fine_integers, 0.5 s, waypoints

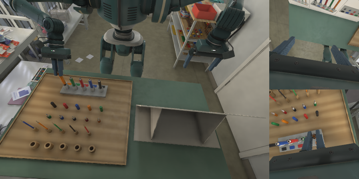R 438 -259 943, 56 0 -83, 1 -100 1, 12. L 393 396 1043, 0 0 -100, 0 -100 0, 110. Base. Camera 842 98 1420, -60 3 -80, -7 99 9
43839,-25915,94300,30014,148,9191,1199,39320,39629,104330,31415,8,7,11000,0,0,0

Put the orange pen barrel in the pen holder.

44030,-25989,93246,30035,273,9201,0,39312,39624,104319,31416,6,3,11000,-2,-6,1
